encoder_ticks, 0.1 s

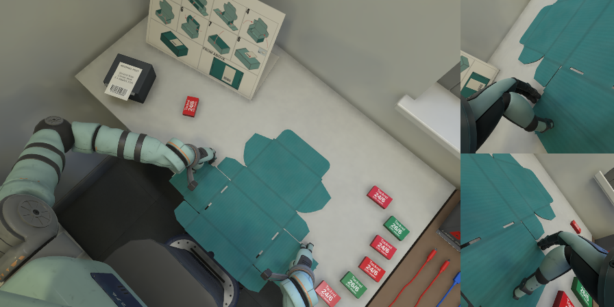R joints 7 31 -29 114 39 -87 57, 379 -190 18, -13 -2 -99, 98 15 -13, 81, tips 13 -10 103, 18 89 104, 4 90 105. L joints 29 50 -54 110 52 -81 78, 395 196 20, -22 3 -97, -97 13 23, 45, tips 13 -11 105, 18 -69 105, 4 -68 105. Torso joints 310. Base. Camera 251 -50 1058, 21 19 -96, 69 -73 1
2126,2405,1715,3346,2497,1056,2692,81,13,-10,103,18,89,104,4,90,105,2377,2612,1432,3299,2642,1130,2935,45,13,-11,105,18,-69,105,4,-68,105,310,0,0,2048

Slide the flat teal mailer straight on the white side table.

2117,2400,1711,3358,2490,1040,2705,81,13,-10,103,18,89,104,4,88,106,2371,2618,1431,3307,2643,1134,2932,45,13,-11,105,18,-68,105,4,-68,105,310,0,0,2048
